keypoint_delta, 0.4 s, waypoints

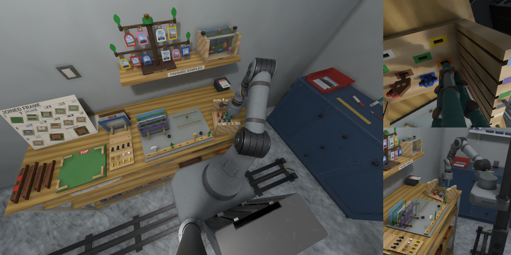R 257 802 547, -16 98 -14, 55 -3 -83, 11. Camera 864, 0 84 54, 100 0 0

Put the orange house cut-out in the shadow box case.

R504501501506500490493501510
